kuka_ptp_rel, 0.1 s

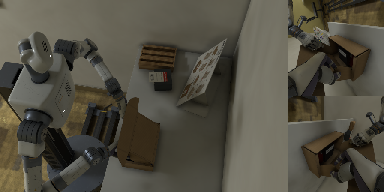R joints -2 40 -37 128 22 -42 -72, 432 -101 149, 85 -1 -53, -13 96 -23, 10, tips 16 29 125, 16 64 126, 6 44 73, -10 40 63, -21 39 58. L joints -4 44 -35 129 23 -39 -69, 431 121 150, 85 2 -53, 11 97 22, 0, tips 18 -38 123, 17 -51 124, 6 -45 63, -10 -43 56, -22 -42 51. Torso joints 769. Camera 686 -720 1793, -13 51 -85, 98 20 -3

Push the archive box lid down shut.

R: PTP_REL {A1 -0.29, A2 1.50, A3 -0.10, A4 1.68, A5 0.35, A6 -1.55, A7 0.13}
R: GRIP(9.7)
R: SET_ring({ring_x 0.0, ring_y 0.0, ring_z 1.5})
L: GRIP(0.1)
